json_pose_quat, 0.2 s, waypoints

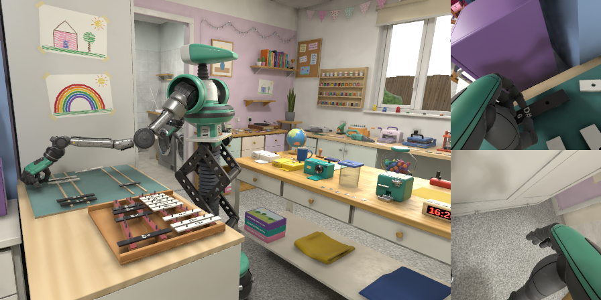R 316 -242 64, -24 -14 -96, 97 1 -24, 96, tips 15 -12 123, 21 106 124, 4 106 125, -13 107 122, -28 104 102. L 527 635 26, 18 -11 -98, -55 -83 -1, 7, tips 17 -30 107, 18 -62 108, 7 -43 66, -10 -41 59, -21 -41 54. Base. Camera -570 1511 442, 28 -94 -20, -96 -29 3
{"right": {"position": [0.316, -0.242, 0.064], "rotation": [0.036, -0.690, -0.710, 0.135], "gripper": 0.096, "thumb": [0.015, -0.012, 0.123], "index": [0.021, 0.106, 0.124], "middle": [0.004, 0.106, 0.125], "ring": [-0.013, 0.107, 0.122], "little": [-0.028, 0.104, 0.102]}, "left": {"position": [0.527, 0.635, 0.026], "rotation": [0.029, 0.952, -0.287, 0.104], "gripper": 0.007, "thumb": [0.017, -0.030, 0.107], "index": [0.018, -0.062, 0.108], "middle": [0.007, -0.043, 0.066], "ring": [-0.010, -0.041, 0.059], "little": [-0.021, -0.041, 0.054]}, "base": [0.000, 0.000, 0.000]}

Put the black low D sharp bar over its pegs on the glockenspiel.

{"left": {"position": [0.503, 0.643, 0.064], "rotation": [0.026, 0.959, -0.262, 0.105], "gripper": 0.000, "thumb": [0.017, -0.033, 0.105], "index": [0.019, -0.056, 0.106], "middle": [0.007, -0.044, 0.064], "ring": [-0.011, -0.041, 0.058], "little": [-0.021, -0.041, 0.052]}}
